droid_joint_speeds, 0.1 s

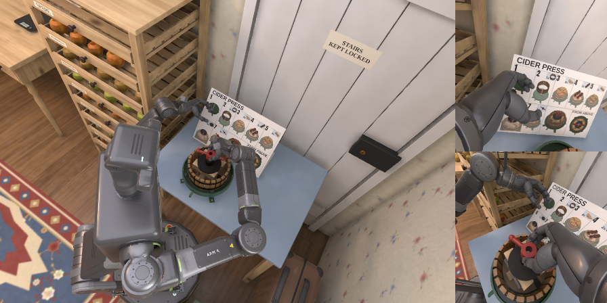R joints 82 -7 -83 78 103 -57 7, 302 255 226, -47 7 -88, 16 99 -1, 29, tips 15 24 124, 24 68 125, 6 68 125, -10 43 56, -22 42 51. L joints -23 21 56 138 46 -67 64, 323 474 228, 74 -34 -58, -43 -90 -3, 52, tips 15 -13 124, 24 -81 126, 6 -80 125, -10 -40 66, -21 -39 59. Torso joints 297. Base. Camera 124 -355 1225, 21 51 -83, 97 -19 13

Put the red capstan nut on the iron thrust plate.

[0.26, 0.28, -0.40, 0.73, -0.89, 0.72, 1.79, 0.86, 0.000, 0.000, 0.000, 0.000, 0.000, 0.000, 0.000, 0.000, 0.000, 0.000, 0.000, 0.000, 0.000, 0.000, 0.000, -0.01, -0.02, -0.03, -0.02, -0.02, 0.03, -0.03, 0.45, 0.000, 0.000, 0.000, 0.000, 0.000, 0.000, 0.000, 0.000, 0.000, 0.000, 0.000, 0.000, 0.000, 0.000, 0.000, 0.011, 0.000, 0.000, 0.00]
